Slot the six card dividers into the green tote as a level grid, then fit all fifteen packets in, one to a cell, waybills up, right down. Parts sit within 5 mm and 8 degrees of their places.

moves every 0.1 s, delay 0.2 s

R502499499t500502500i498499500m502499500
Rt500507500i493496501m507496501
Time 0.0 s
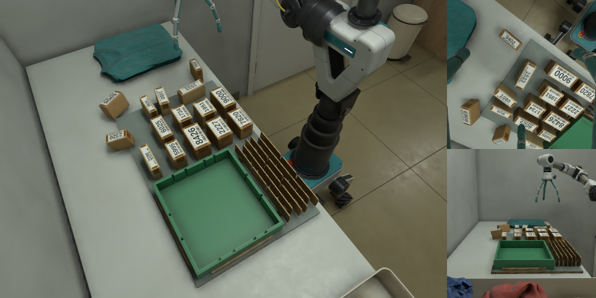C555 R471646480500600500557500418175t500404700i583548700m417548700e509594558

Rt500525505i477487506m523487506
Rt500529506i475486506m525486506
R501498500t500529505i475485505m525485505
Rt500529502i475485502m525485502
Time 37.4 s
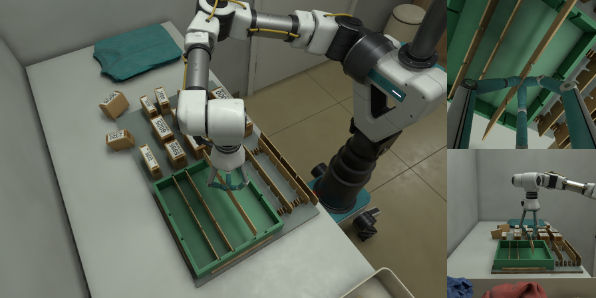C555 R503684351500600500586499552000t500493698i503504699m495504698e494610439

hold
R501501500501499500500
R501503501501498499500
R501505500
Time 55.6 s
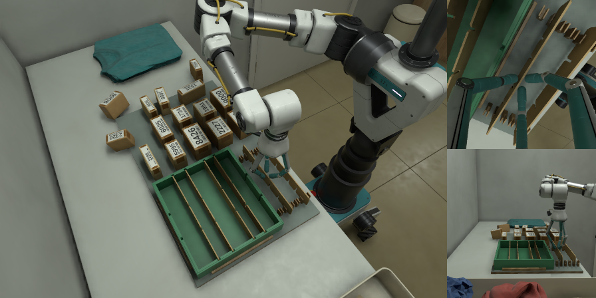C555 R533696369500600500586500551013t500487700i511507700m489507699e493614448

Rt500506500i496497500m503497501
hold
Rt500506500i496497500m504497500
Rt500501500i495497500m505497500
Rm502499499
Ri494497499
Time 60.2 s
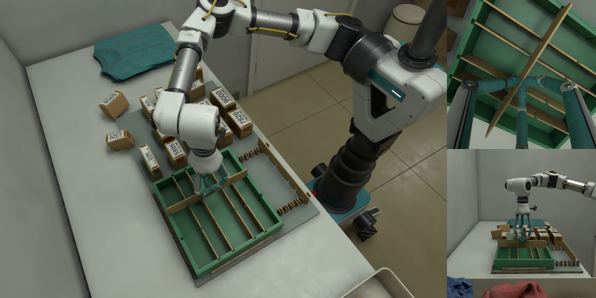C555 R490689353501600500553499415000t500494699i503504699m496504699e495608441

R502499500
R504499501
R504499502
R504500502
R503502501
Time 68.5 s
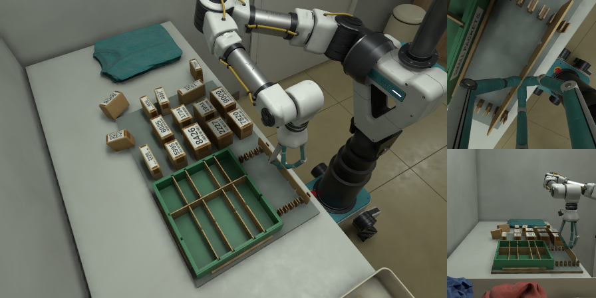C555 R546696377500600500586500551000t500493698i504504699m496504698e494610446

R502455500
R501449499
R500452499500499500500e506478512
R495465494500493500500
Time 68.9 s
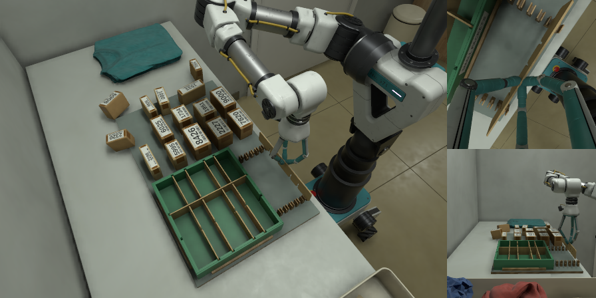C555 R546687377500600500586500551000t500493698i504503699m496503698e495607448

R486480486500485500500
R472490474500472500500
R458497462500459500500
R447498453500449500500
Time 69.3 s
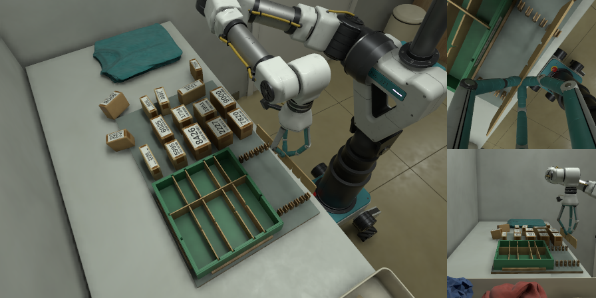C555 R544676374500600500581500559000t500493698i504503699m496503698e496601449

R441499448500443501500e496517474
R439499446500440501500e498513470
R438499446500439501500
R440500447499440501500
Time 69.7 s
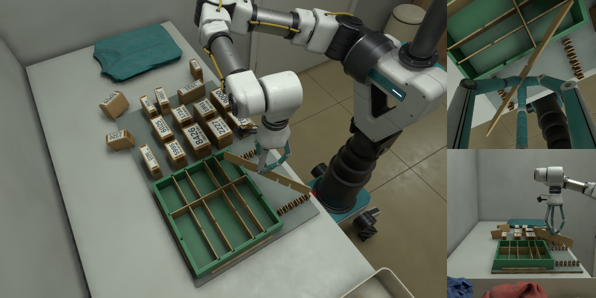C555 R527676360501600500538499592000t500493698i504503699m496503698e495607443

R442500449499443501500
R451505457499451501500
R463514467499463501500
R477522479499476502500
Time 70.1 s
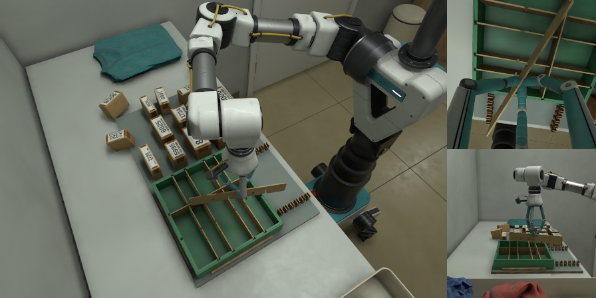C555 R508676343501600501475499597000t500493698i504503699m496503698e495611431

R489524490
R496519496
R500511499
hold
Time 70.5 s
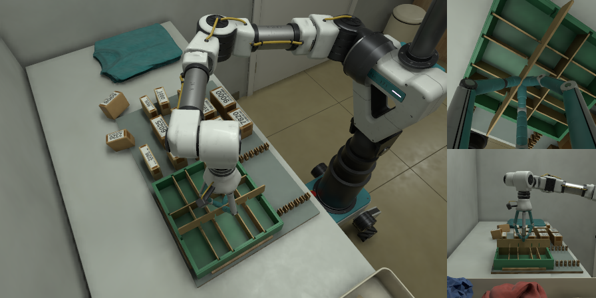C555 R500683336500600500450500587000t500493698i504503699m496503698e496615425

hold
hold
hold
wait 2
R502499500
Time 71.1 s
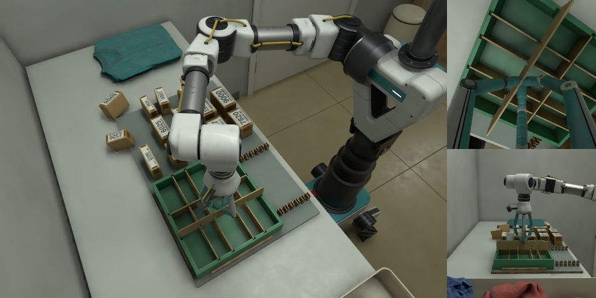C555 R500685336499600500449500586000t500493698i504503699m496503698e496616425

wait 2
R502500500500499500500
R502502500501498501500
R502504500
R502506500
R502507500
R502508500
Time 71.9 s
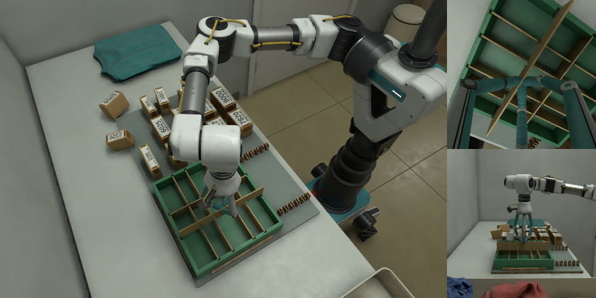C555 R500686336499600500448499586000t500493698i504503699m496503698e496617425

R502507500
R501506499
R501504499
hold
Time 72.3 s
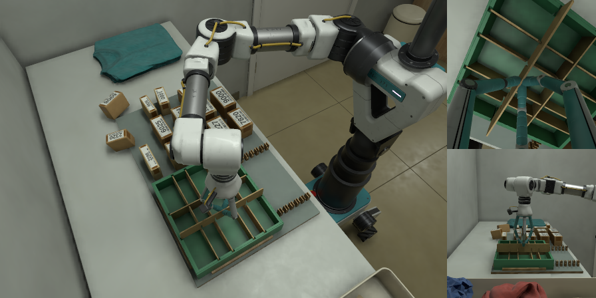C555 R500689336498600501448499585000t500493698i504503699m496503698e495618424

hold
hold
R500499499
R499499498
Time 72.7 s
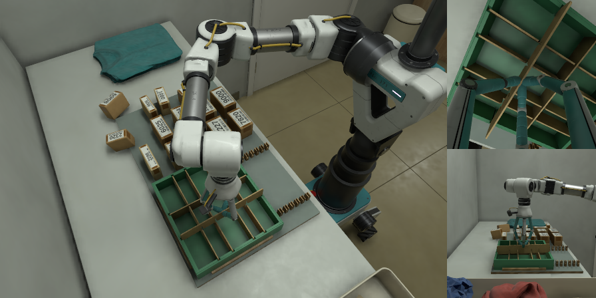C555 R500690336499600501448499585000t500493698i504503699m496503698e495618424

R498500498
R499501499
R500503500
R500504500t500519492m523486488
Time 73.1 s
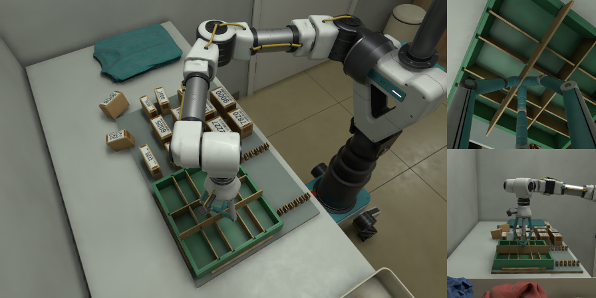C555 R499690336499600501448499585000t500493698i503503698m495503698e495619424

R502505500
R503504501
hold
hold
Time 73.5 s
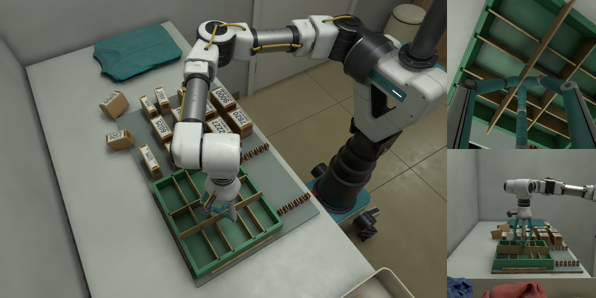C555 R500691336499600501448499585000t500493698i503503698m495503698e495619424

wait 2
R504501501
R505503502
R506505502
R505505501
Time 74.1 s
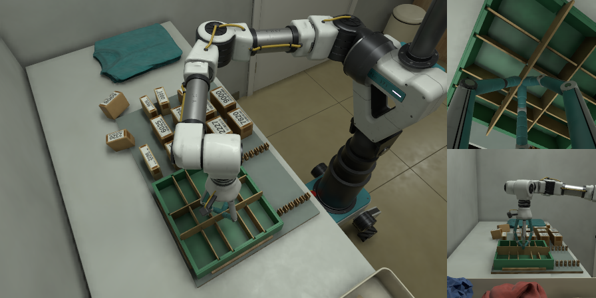C555 R500692336498600501448499585000t500493698i504503699m496503698e495620424

R501506499
R497507497t500518493i475485487
R497507497
R498507498i477485487
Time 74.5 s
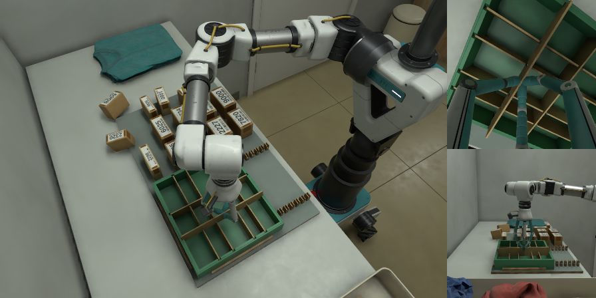C555 R500693336498600500448499585000t500493698i504503699m496503698e495620425

R502506500
R505507502
R505507502
R504506502
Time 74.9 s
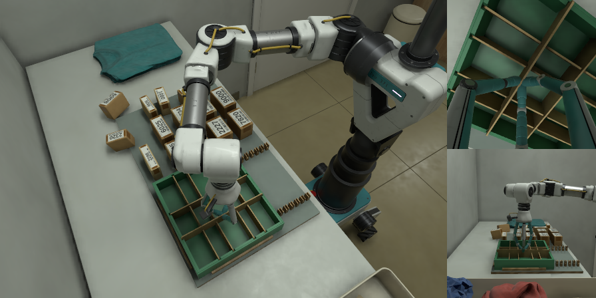C555 R500696336499600501448499585000t500493698i503503698m495503698e495622424

R502505500
R500504499
R500504499
hold
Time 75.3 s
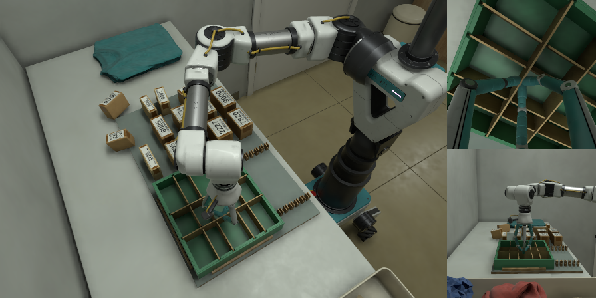C555 R500698336498600501448499585000t500493698i504503699m496503698e495623425

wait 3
R501499499t500514495i482489491m517489492
R501498499t500505499i494496498m506496498
R501496499t500499500i501500500m499500500
R501494500t500499500i501500500m499501500
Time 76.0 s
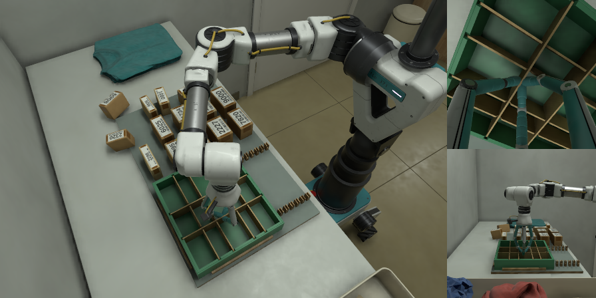C555 R500699336498600501448499585000t500493698i504503699m496503698e495623424

R502486500t500498499i501501499m499501499
R502480500t500498499i502501499m498501499
R502481500
Rt500499500i502500500
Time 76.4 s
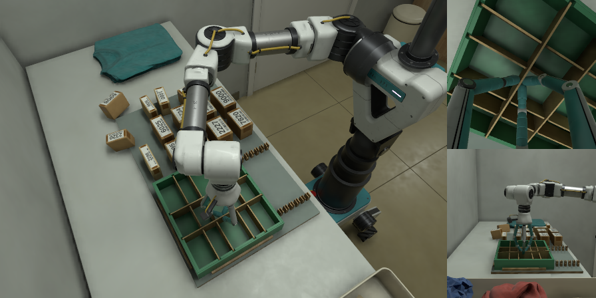C555 R500697336499600501448499585004t500490698i505505699m494505698e495623424

Ri502501501m499500501
R501498499t500499501i503501501m498501501
Rt500499501i503501501m497501501e500499500
Rt500499501
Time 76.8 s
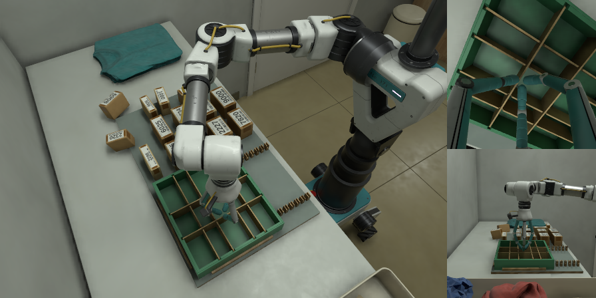C555 R500693336498600501448499585008t500489698i508506699m492506698e495621425

Ri502500501
Rt500499500i501500500
R501494500t500494500i506503500m494503501
R501486500t500488501i510506500m490505501
R500476503t500484500i514508500m486508500
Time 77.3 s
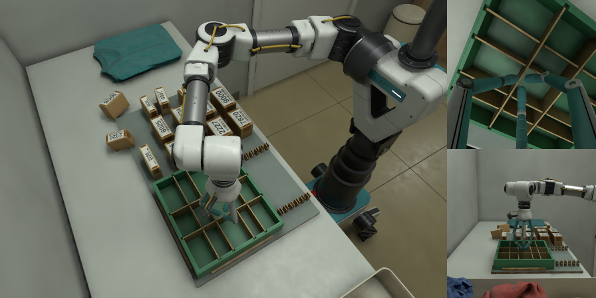C555 R500693336498600501448499585012t500487699i511506700m489507699e495620424

R499467509t500483500i515509500m485509500
R496468523t500485500i514508500m486508500
R492477541500499500500t500491500
R487487560
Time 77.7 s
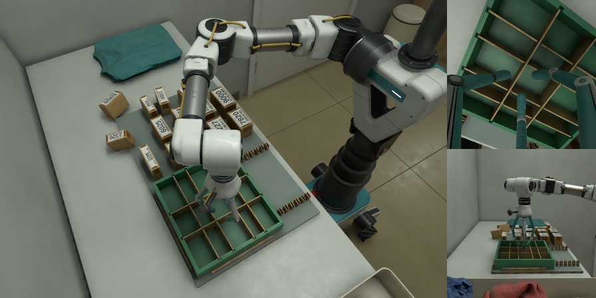C555 R499686337498600501448499585051t500467700i527516700m473516700e495616427

R483495575500498499500e495502574
R480498583e500502584
R480499587500498499500e505506584
R480499588501498500500e511508584
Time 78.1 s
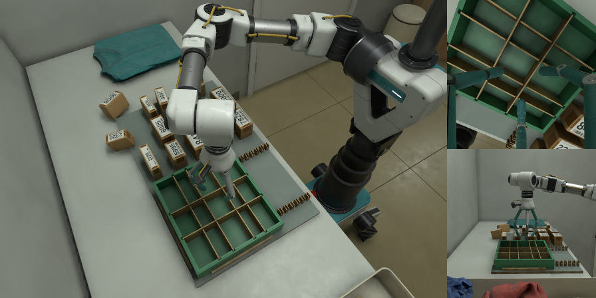C555 R494682356498600500447499585065t500461700i533520700m467519700e493615449

R480499588501497500500e517509583
R480498588
R481498588501498499500
R481499588501498499500
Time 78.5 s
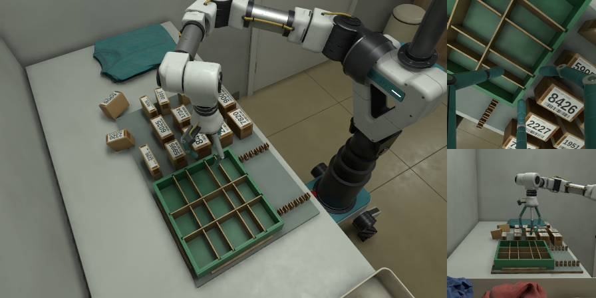C555 R488682381499600500445500583065t500461700i534520700m467519700e496617469

R480499588501498499500
R480499588
R480499588501498500500
R480499588501498500500
